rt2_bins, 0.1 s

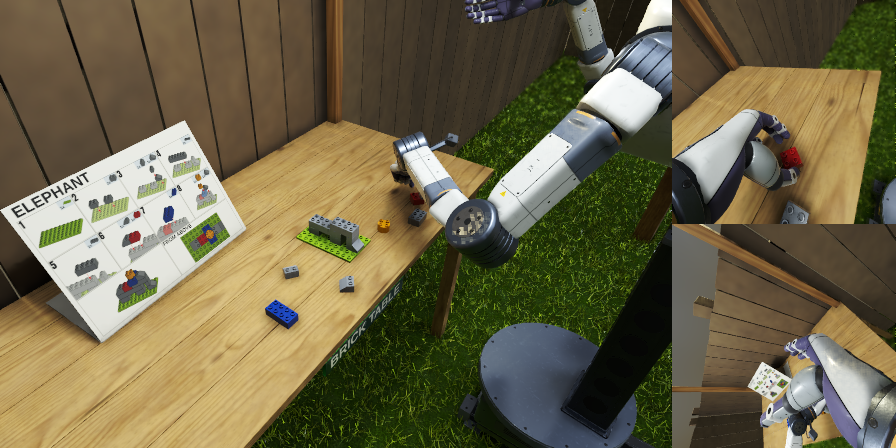R 498 -83 482, 16 98 7, 90 -12 -41, 96, tips 15 -12 123, 21 106 124, 4 106 125, -13 107 122, -28 104 102. L 488 147 44, -18 -25 -95, -81 58 0, 47, tips 14 -16 124, 24 -78 126, 6 -77 126, -10 -40 66, -21 -39 60. Base. Camera -49 1059 735, 53 -58 -62, -73 -68 0

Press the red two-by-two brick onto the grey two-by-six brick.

0 128 128 128 128 128 128 0 128 128 128 128 128 128 128 128 128 128 128 128 128 128 128 128 128 125 128 128 128 131 128 128 128 128 128 128 128 128 128 128 128 128 128 128 128 128 128 128
